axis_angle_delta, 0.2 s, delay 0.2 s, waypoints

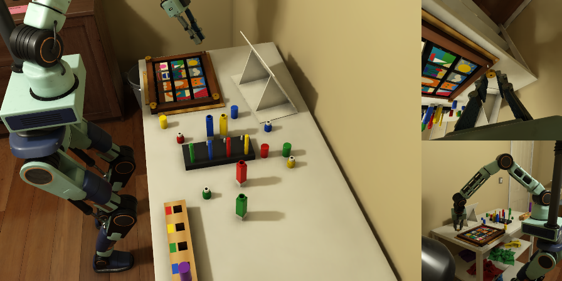R 529 322 892, 45 -31 -84, 57 82 0, 23. Base. Camera 384 -1024 1730, 9 68 -73, 98 -17 -4

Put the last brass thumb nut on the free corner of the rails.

position: -0.7 -0.1 -1.2; rotation: 0.04 0.00 -1.00 1.3; gripper: 0.8
base: 0.0 0.0 0.0
